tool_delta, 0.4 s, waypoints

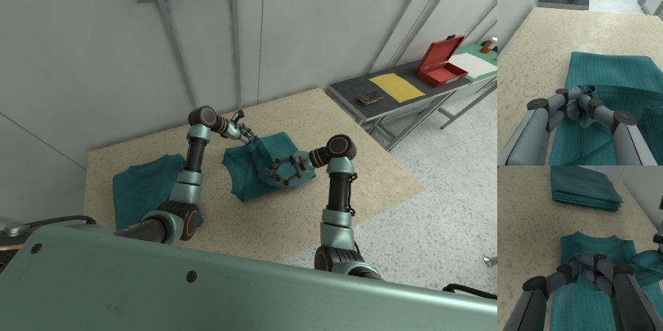R 94 558 315, -75 66 0, -26 -30 92, 0, tips 0 -8 143, 12 9 146, -12 8 146. L 7 557 500, 67 69 29, 40 0 -92, 0, tips 0 7 143, 12 -6 146, -12 -8 146. Base. Head 9 57. Camera 674, 0 84 54, 100 0 0

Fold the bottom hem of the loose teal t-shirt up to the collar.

R488489524505502503500t500509496i500492497m500492496 L473498513500518500501t500491496i500508496m500509496 B500500500
